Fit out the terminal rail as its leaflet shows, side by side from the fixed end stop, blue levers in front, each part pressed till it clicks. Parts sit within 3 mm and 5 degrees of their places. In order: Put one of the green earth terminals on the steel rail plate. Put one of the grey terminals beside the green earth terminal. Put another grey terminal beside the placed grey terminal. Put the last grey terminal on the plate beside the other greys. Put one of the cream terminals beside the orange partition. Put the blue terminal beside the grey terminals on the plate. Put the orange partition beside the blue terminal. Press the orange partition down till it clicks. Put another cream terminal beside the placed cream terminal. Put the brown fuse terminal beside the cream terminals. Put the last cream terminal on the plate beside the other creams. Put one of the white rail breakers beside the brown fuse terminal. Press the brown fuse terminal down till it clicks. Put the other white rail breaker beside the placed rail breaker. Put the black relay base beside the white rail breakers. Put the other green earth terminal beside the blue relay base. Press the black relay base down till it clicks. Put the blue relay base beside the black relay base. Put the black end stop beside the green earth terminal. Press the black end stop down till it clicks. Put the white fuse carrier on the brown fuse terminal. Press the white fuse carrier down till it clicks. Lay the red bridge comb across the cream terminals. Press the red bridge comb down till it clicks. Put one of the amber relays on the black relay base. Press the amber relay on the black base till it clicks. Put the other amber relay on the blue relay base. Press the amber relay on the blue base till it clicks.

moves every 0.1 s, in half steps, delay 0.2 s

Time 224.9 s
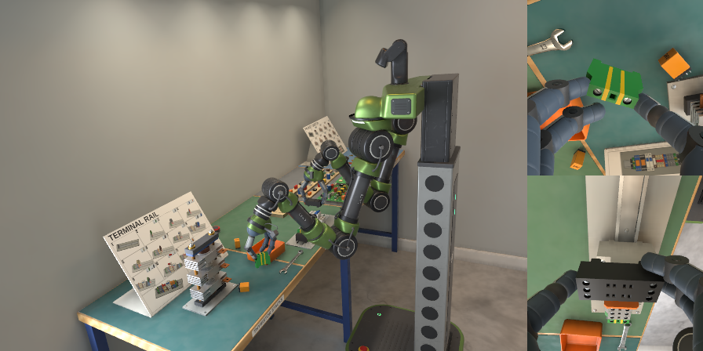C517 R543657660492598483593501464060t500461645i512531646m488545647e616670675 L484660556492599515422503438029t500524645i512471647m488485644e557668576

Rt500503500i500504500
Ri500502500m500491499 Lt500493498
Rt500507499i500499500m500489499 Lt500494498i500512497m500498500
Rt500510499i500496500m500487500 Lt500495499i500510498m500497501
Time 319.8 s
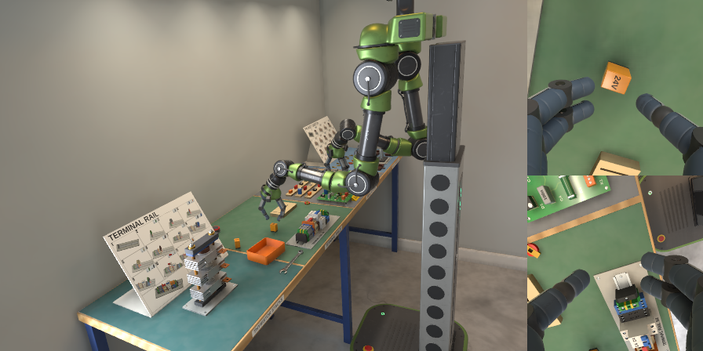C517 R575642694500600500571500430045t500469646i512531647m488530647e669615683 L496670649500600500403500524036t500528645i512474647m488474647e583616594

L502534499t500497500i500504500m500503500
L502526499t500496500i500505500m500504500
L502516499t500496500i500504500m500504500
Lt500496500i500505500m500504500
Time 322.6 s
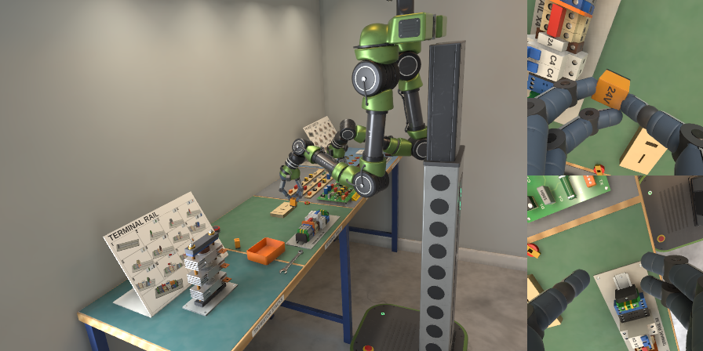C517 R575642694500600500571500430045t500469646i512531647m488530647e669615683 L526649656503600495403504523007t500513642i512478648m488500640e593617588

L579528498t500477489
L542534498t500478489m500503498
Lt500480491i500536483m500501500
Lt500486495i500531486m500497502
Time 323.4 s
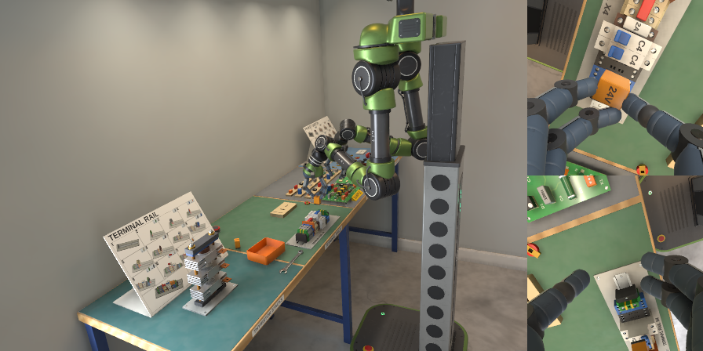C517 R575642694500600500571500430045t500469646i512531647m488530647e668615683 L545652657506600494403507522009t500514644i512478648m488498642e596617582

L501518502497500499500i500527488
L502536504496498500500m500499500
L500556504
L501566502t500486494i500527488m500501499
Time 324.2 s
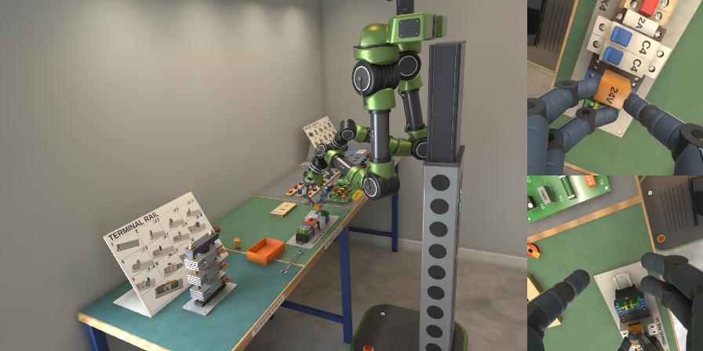C517 R575642694500600500571500430045t500469646i512531647m488530647e669615683 L545664657507599491403508521010t500515644i512479647m488497642e597617581

L501520497t500480491i500533485m500504499
L501518497i500533484
Lt500479491i500534484
Lt500480491
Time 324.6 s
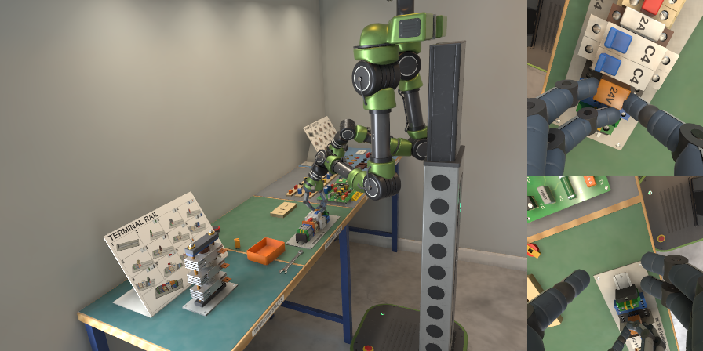C517 R575642694500600500571500430045t500469646i512531647m488530647e669615683 L545669657507599492403508521009t500514644i512479647m488498641e597617581

hold
Lt500481492i500533485m500501499
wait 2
L503504497t500490497i500518494m500501500
L503498497t500500499i500501500m500501500
Lt500501500i500499500m500499500
L504496498t500502500i500498500m500497500
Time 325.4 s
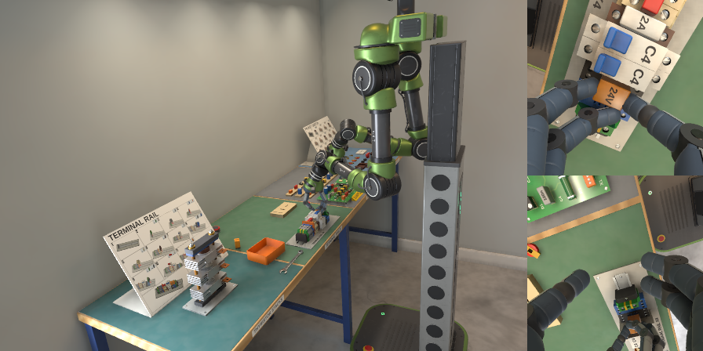C517 R575642694500600500571500430045t500469646i512531647m488530647e669615683 L545669657506599492402508521009t500514644i512479647m488498641e597617581

Lt500503500i500497499m500496500
L506496498t500509501i500493500m500484503
L506484498t500515501i500489499m500476504
L507474497t500512501i500494500m500479504
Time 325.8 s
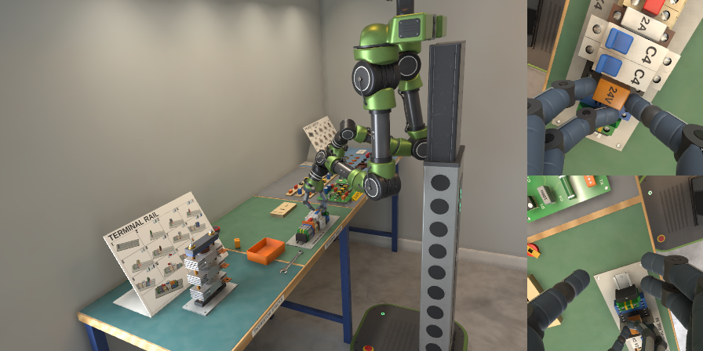C517 R575642694500600500571500430045t500469646i512531647m488530647e668615683 L545669657507599492403508521014t500517644i512475647m488496641e597617581

L513468495502500504500i500499500m500486503
L521474489503502507500i500502500
L530484484502504510500
L536494481502504510500m500498500
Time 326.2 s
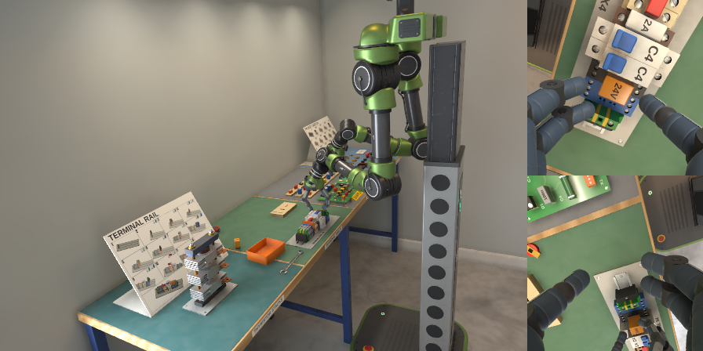C517 R575642694500600500571500430045t500469646i512531647m488530647e668615683 L547665656506600492402507521043t500531645i512468647m488472646e598617579

L534500484503504512500
L533506485502504510500
L521510489503502507500
L512516493
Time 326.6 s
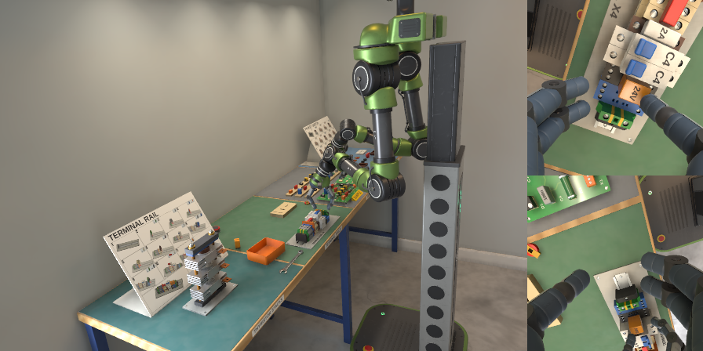C517 R575642694500600500571500430045t500469646i512531647m488530647e668615683 L551664654500600493403502523044t500531645i512469647m488470647e599616574

L505518496
L505518496
L504522494
L505524491t500501501
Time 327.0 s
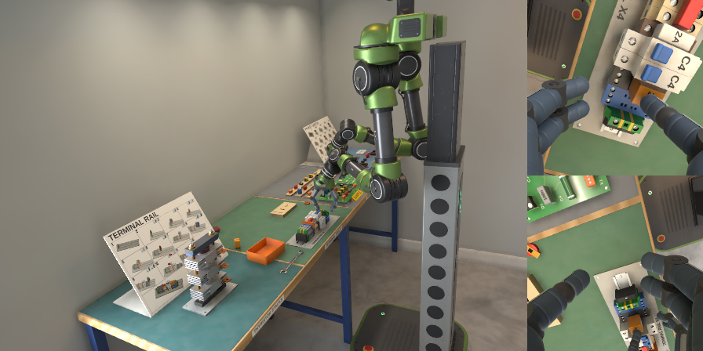C517 R575642694500600500571500430045t500469646i512531647m488530647e669615683 L554666653496600495403497524045t500531645i512469647m488470646e599616570

L505528491
L504532490t500501502
hold
hold
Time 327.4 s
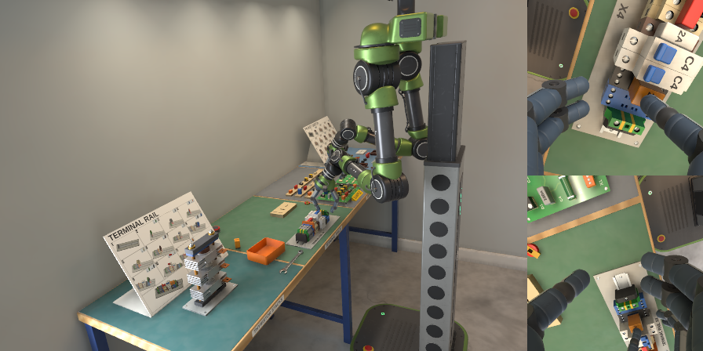C517 R575642694500600500571500430045t500469646i512531647m488530647e669615683 L554667653494600496403495524045t500531644i512469647m488470646e599615569

hold
Lt500499502
hold
hold
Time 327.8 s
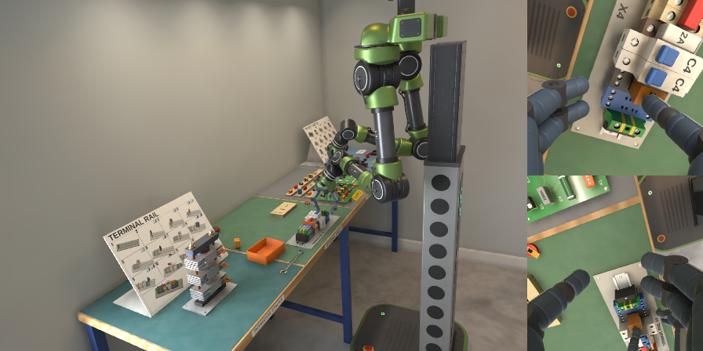C517 R575642694500600500571500430045t500469646i512531647m488530647e669615683 L554667653493600496403494524046t500533645i512469647m488470646e600615568

L501508497
L498490501t500498502
L496470502
L497452497498498494500t500495500i500505500m500504500
L497436482502484495500t500494498i500504499
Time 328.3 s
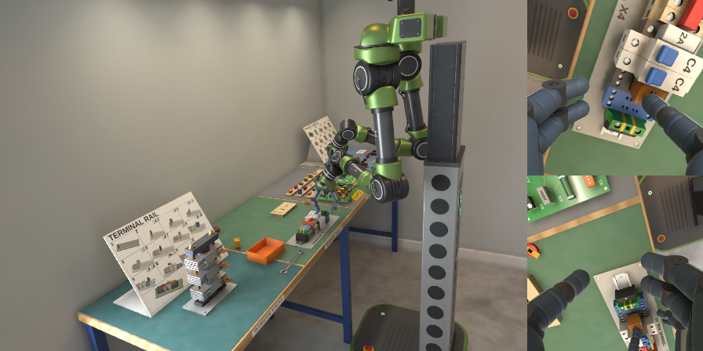C517 R575642694500600500571500430045t500469646i512531647m488530647e668615683 L554666653495600495403497524045t500532647i512469647m488470646e599616569

L495434465507466497500t500488496i500509498m500509498
L476446467513446495500t500499499i500502500m500501500
L450464479517430495500
L427482495520422496500i500498501
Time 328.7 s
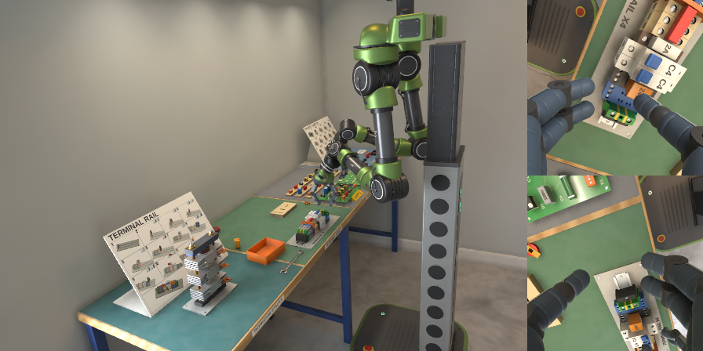C517 R575642694500600500571500430045t500469646i512531647m488530647e668615683 L553657650498600497401498513030t500523644i512475646m488476646e600616569

L413496503519420499500
L403502505517422500500
L398506503517426500500
L393506498516428502500
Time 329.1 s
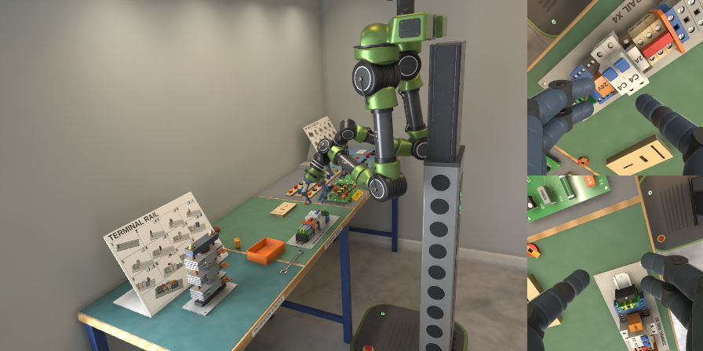C517 R575642694500600500571500430045t500469646i512531647m488530647e668615683 L539654649499600509407502464036t500527645i512474647m488474646e599617578

L391508492514430503500
L387510488512430504500
L386510484512432504500
L383510478510434504500
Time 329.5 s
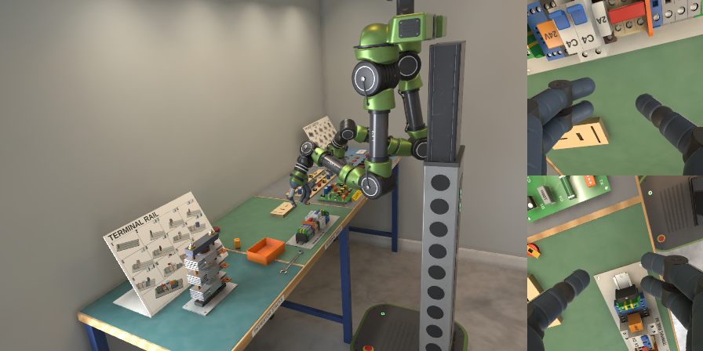C517 R575642694500600500571500430045t500469646i512531647m488530647e669615683 L523655648494599516426506433036t500527645i512474647m488474646e595617586

L383510472509436505500
L382512464507436506500
L381512458505436507500
L381512451504438505500
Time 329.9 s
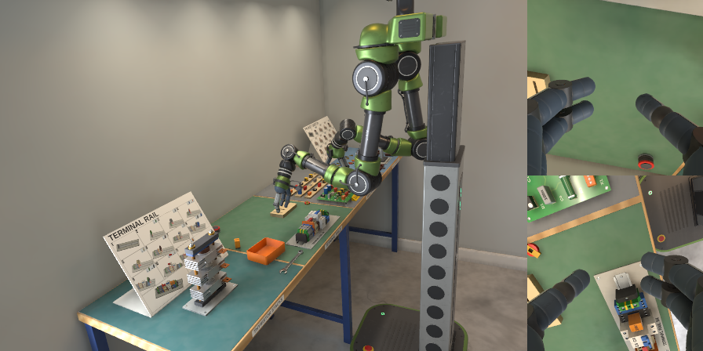C517 R575642694500600500571500430045t500469646i512531647m488530647e669615683 L503657645486597518456510411036t500527645i512474647m488474646e585616595

L381512447503440503500
L383514442501440502500
L386516436501440502500
L392520430498442501500
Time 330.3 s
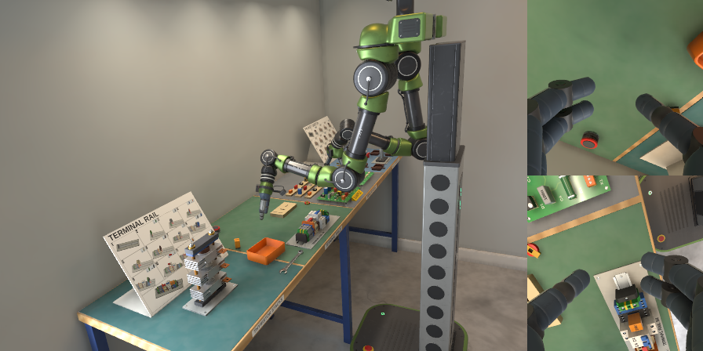C517 R575642694500600500571500430045t500469646i512531647m488530647e669615683 L480660635477597513495512401036t500527645i512474647m488474646e568612602

L397524427497442497500
L409528429495446493500
L423530438494452491500
L447530455495464489500
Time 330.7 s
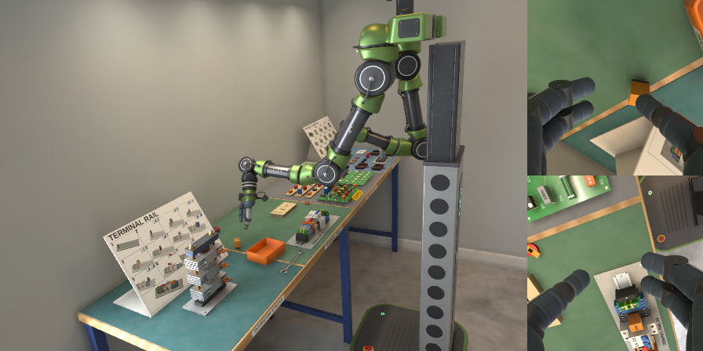C517 R575642694500600500571500430045t500469646i512531647m488530647e669615683 L464664625476597504525511404036t500527645i512474647m488474646e555607604

L470526469495474489500
L489516483496484491500
hold
hold
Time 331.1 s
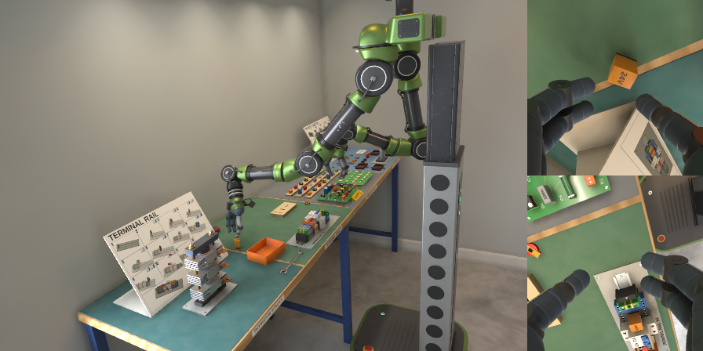C517 R574642694500600500571500430045t500469646i512531647m488530647e669615683 L455669617482598497546505411036t500527645i512474647m488474646e537595606

hold
hold
hold
hold
hold
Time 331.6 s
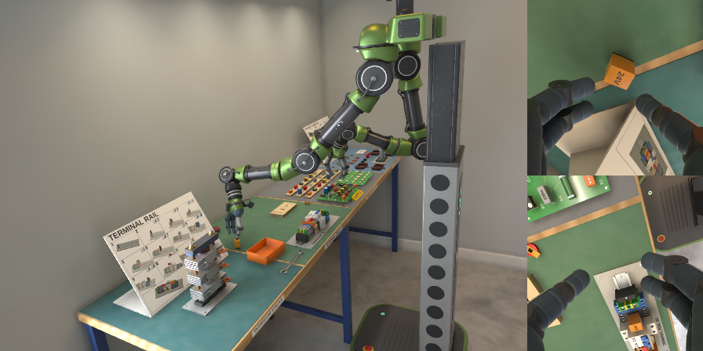C517 R575642694500600500571500430045t500469646i512531647m488530647e669615683 L455669616483598496547504412036t500527645i512474647m488474646e536594607

L503498501
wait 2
L506514498503502501500
L507528497503504501500t500497500i500502500m500503500
L507538497t500494499i500505499m500504499
L504536498500504500500t500498500i500503500m500503500
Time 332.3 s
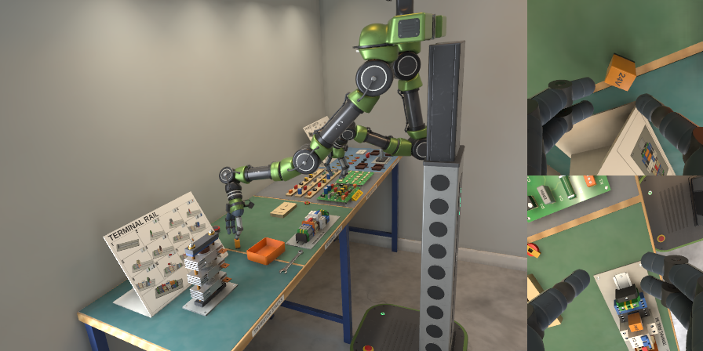C517 R575642694500600500571500430045t500469646i512531647m488530647e669615683 L455672616483598497546505411035t500527645i512474647m488474646e536594606

L502526499t500496500i500505500m500504500
L502516499t500497501
Lt500496500i500504500m500504500
L503500497t500496500i500503500m500504500
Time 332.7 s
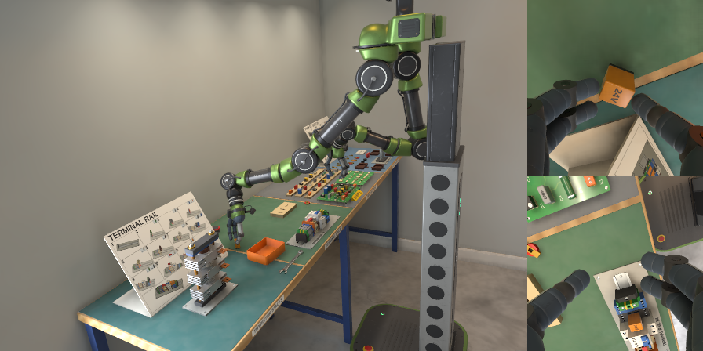C517 R575642694500600500571500430045t500469646i512531647m488530647e669615683 L455677616483599497544505411025t500522645i512480646m488478646e534593607

L505498496t500494498i500505499m500504499
L505496496t500483493i500514495m500512496
L505492496t500474487i500522491m500518492
L504484498t500480490i500521491m500513494
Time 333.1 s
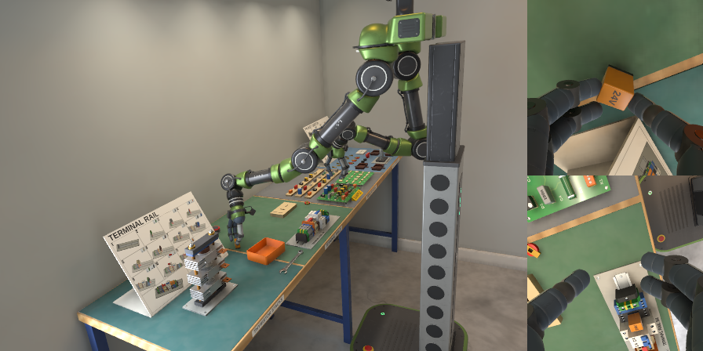C517 R575642694500600500571500430045t500469646i512531647m488530647e669615683 L456677616483599497544505411018t500518644i512480647m488485645e535593607

L504474498t500484493i500521492m500506498
L502468499t500488496i500521493m500500501
L502472499t500489496
L502484499t500490497i500519494m500499501
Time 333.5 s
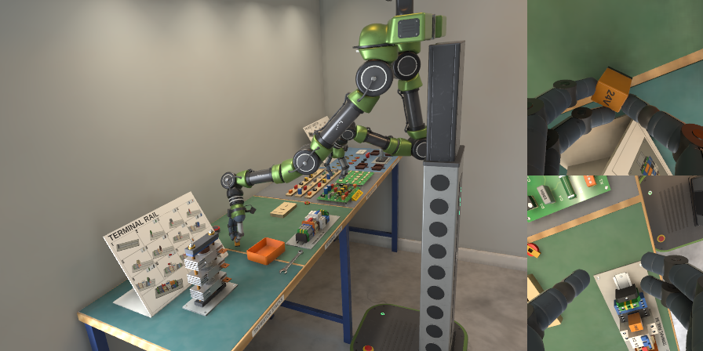C517 R575642694500600500571500430045t500469646i512531647m488530647e669615683 L456674616483599497544505411011t500514643i512477647m488493642e536595606

Lt500492497i500518494m500498501
Lt500494498i500516495m500497501
Lt500495498i500515495m500496501
Lt500496499
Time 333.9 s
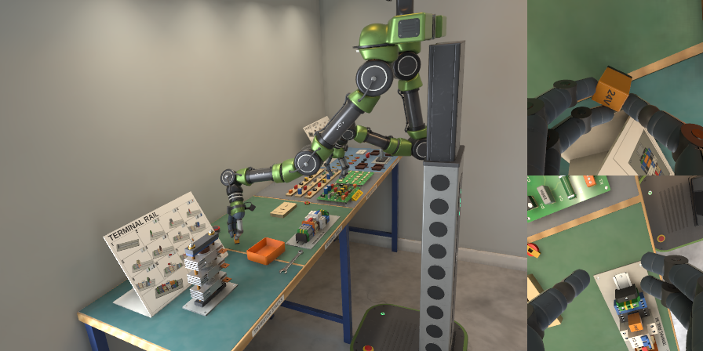C517 R575642694500600500571500430045t500469646i512531647m488530647e669615683 L456672616483599497544505411012t500514643i512477647m488492643e537595606

L506490504502504504500t500496499i500516495m500497501
L513478510503510507500i500517495m500499501
L529460525505522511500t500485494i500523491m500507498
L550446544507536512500t500472485i500531485m500517492
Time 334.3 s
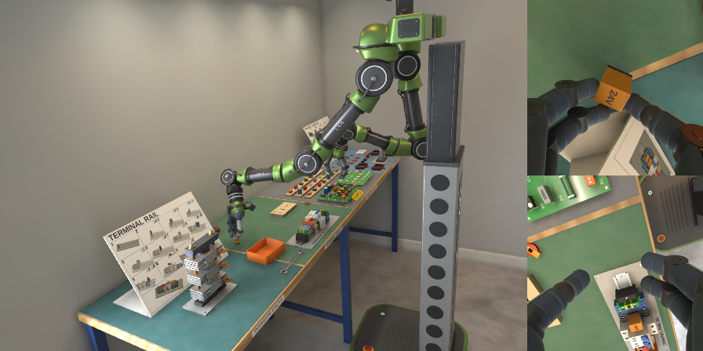C517 R575642694500600500571500430045t500469646i512531647m488530647e669615683 L456671616482598498543506410016t500517644i512480647m488488644e539597605

L575438562511548511500t500468481i500534483m500519490
L592440573511556506500t500469481i500536481m500514493
L602444575512560502500t500471483i500537481m500508496
L606450576508562499500t500471484m500507497
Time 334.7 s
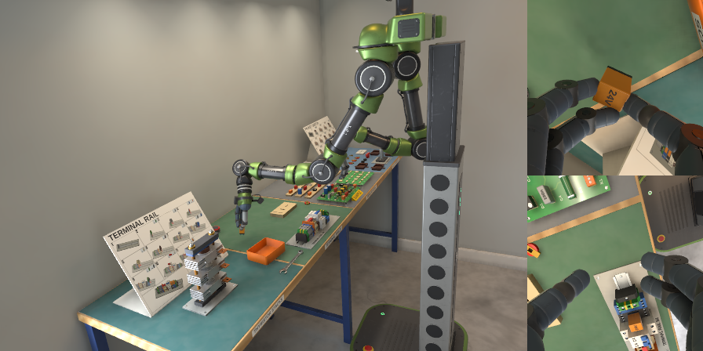C517 R575642694500600500571500430045t500469646i512531647m488530647e669615683 L466662625476597508519513403008t500514643i512479647m488498640e555607603

L608454570507564497500t500472484
L611460567507564495500
L613462560505566496500
L615464555504566494500
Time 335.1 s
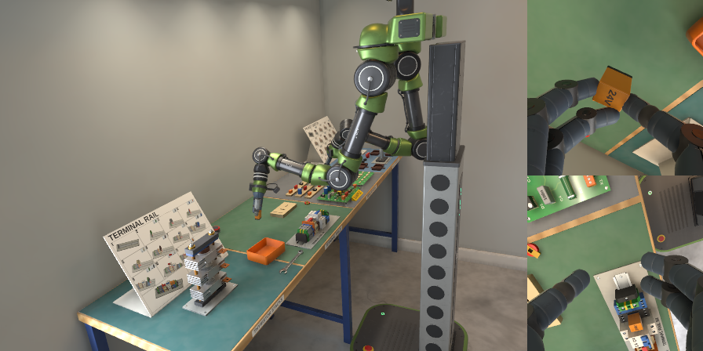C517 R575642694500600500571500430045t500469646i512531647m488530647e669615683 L484654638483596520484518403009t500514643i512479647m488497641e569613601

L617466550502568495500t500472485m500507497
L618470545501568493500
L617472539500570496500
L615474533498572496500
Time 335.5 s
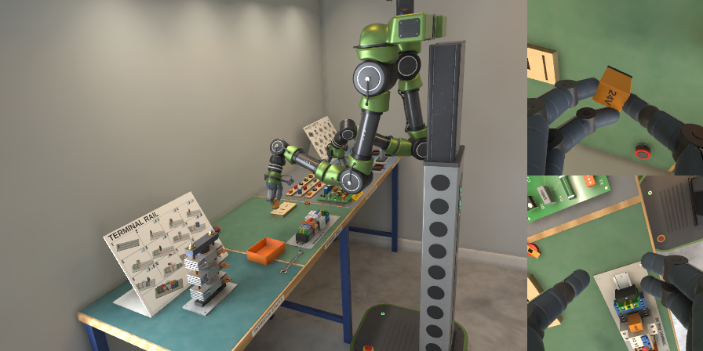C517 R575642694500600500571500430045t500469646i512531647m488530647e669615683 L503648648495596526448520417009t500514643i512479647m488497641e580616597

L613476529497574497500t500473486m500506498
L611480524497576497500
L610486520495578498500
L606490517496580500500t500474486m500505498
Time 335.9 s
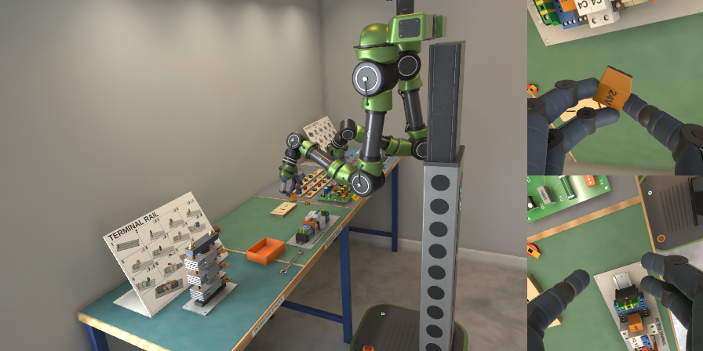C517 R575642694500600500571500430045t500469646i512531647m488530647e669615683 L522644653507597524419520445009t500514643i512479647m488497641e589617592

L603500519494582502500t500476488i500535483m500503499
L596512519494582502500t500479490i500532484m500501500
L583532524495578504500t500483493i500530486m500498501
L565552528495568504500t500482493
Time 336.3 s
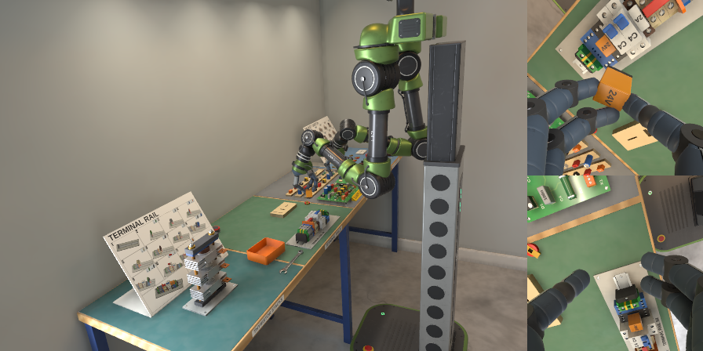C517 R575642694500600500571500430045t500469646i512531647m488530647e669615683 L540644656516598514402518487009t500514643i512479647m488497641e595617585

L542564528497550503500t500479490i500532484m500501499
L521564526498530501500t500476488i500534483m500503499
L508550519500514500500t500475487i500535482m500504498
Lm500503499
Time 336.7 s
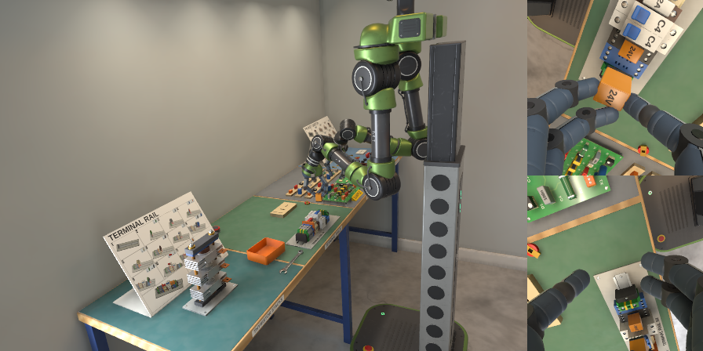C517 R575642694500600500571500430045t500469646i512531647m488530647e668615683 L548652661517598506403516518010t500515644i512479647m488497641e597617582

Lt500476488
hold
hold
hold
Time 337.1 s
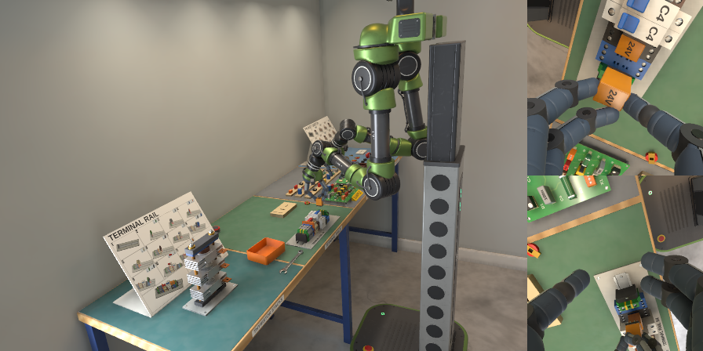C517 R575642694500600500571500430045t500469646i512531647m488530647e668615683 L548657662518598506404516522009t500514644i512479647m488497641e597617582

Lm500502500
L501500497
hold
Lt500477489
hold
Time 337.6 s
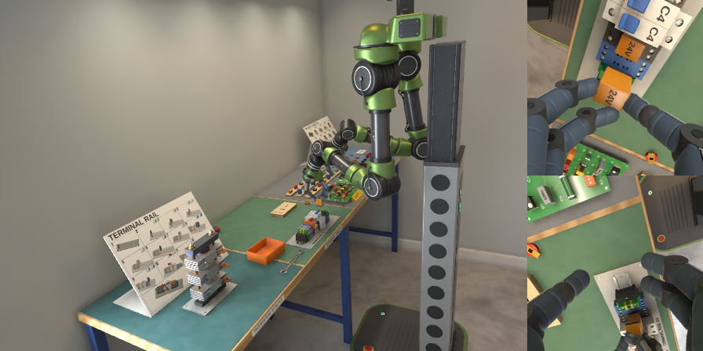C517 R575642694500600500571500430045t500469646i512531647m488530647e669615683 L548657662518598506404516521009t500515644i512479647m488497642e597617582

Lt500478489i500534482m500501499
Lt500483493i500530485m500496502
Lt500486495i500528487m500494503
L504510498503500501500
L504528498504500505500t500485494m500496502
L506548498506500504500m500500499
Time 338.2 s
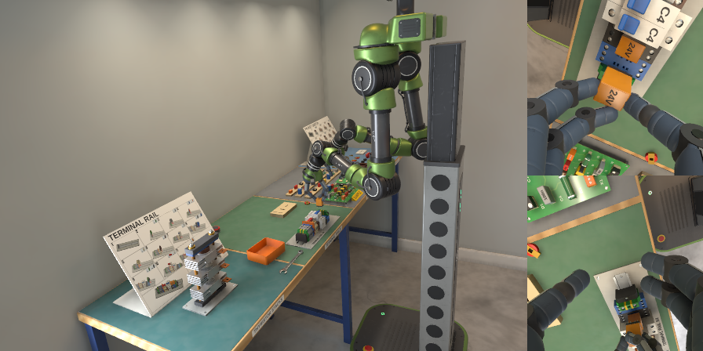C517 R575642694500600500571500430045t500469646i512531647m488530647e669615683 L548657662518598506404516521011t500515644i512479647m488495643e597617582

L504558498
L504552498
L501538497501500502500t500483493i500528486m500502499
L501526497t500482492i500529486m500503499
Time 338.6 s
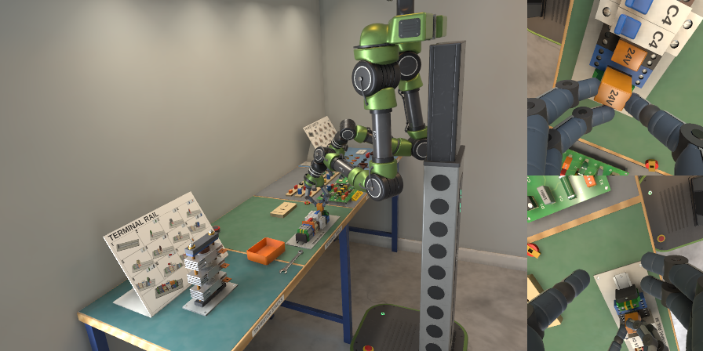C517 R575642694500600500571500430045t500469646i512531647m488530647e669615683 L549665662516598508403514522012t500516645i512480647m488493643e598617579

L502520499t500481492i500530486m500504499
L504516498t500480491i500530485
L503512497t500477489i500533483m500505497
Lt500476488i500534482m500506497
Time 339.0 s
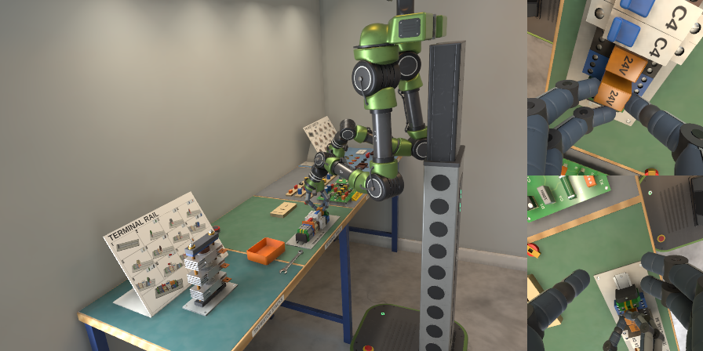C517 R575642694500600500571500430045t500469646i512531647m488530647e669615683 L549669662515598509403513522011t500515644i512480646m488494643e599617578

L503510497i500535482m500506497
Lt500475488i500536481m500507497
Lt500475487i500537480m500508497
Lt500480491i500530486m500506497
L503504497t500493498i500511497m500501499
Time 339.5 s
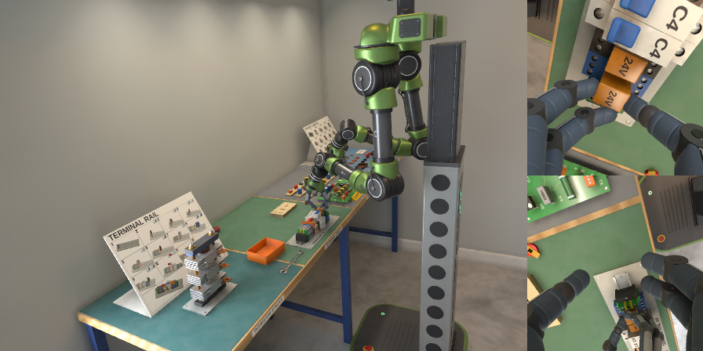C517 R575642694500600500571500430045t500469646i512531647m488530647e669615683 L549670662515598509403513522010t500514644i512479646m488496642e599617578

L503498497t500501500i500499500m500498500
L504496498t500502500i500498500m500497500
Lt500503500i500498500m500496500
L506496498t500504500i500497500m500496500
L506494498t500514501i500489500m500479503
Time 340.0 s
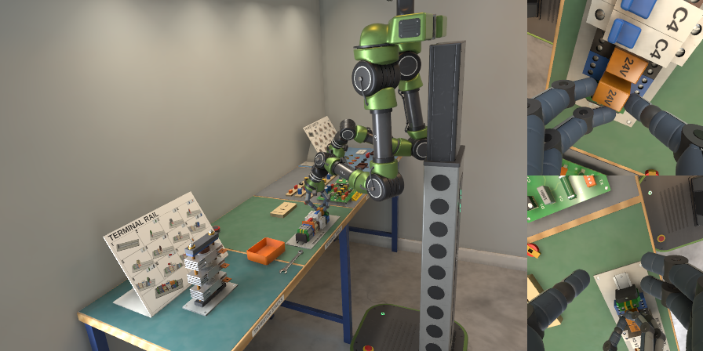C517 R575642694500600500571500430045t500469646i512531647m488530647e669615683 L549669662515598509403513522014t500516644i512476647m488494642e599617578

L506484498i500491500m500480504
L506472498i500496500m500483503
L511466495503502501500t500504501i500501500
L518468491504502505500
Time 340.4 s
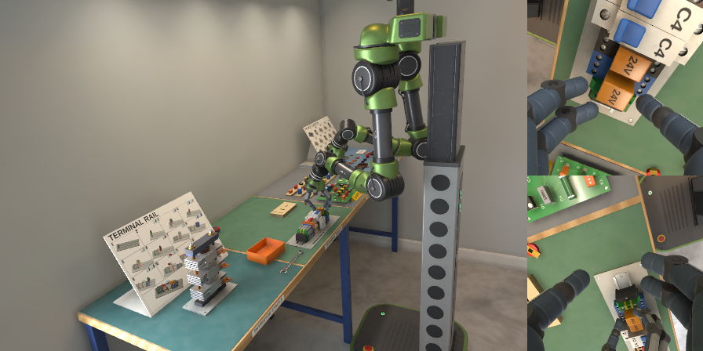C517 R575642694500600500571500430045t500469646i512531647m488530647e668615683 L549667662515598509403513522042t500530645i512467647m488474646e599617578

L527480487507502506500
L534490482507502508500m500499501
L536500483507502508500
L533506485507502508500m500499500
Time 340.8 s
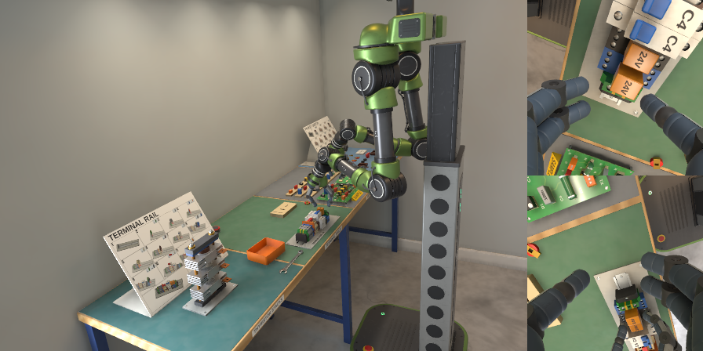C517 R575642694500600500571500430045t500469646i512531647m488530647e668615683 L553663661512599512403510523044t500531646i512469647m488470646e601616573

L523512488
L512516493
L507518495
L505520496
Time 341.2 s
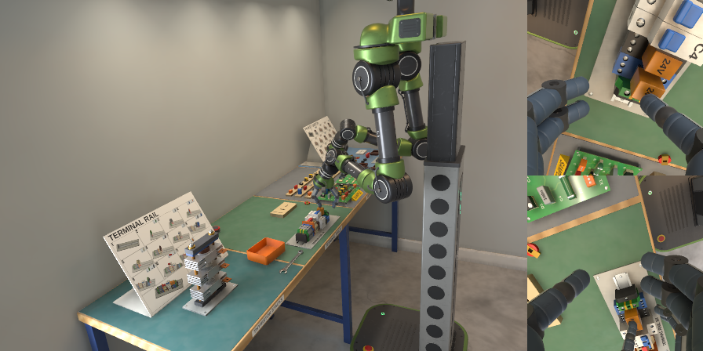C517 R575642694500600500571500430045t500469646i512531647m488530647e668615683 L557664659509599514403505524045t500531646i512469647m488470646e602615567

L504522494t500501500
L504526494499500498500
L506530493t500502501
L506532493
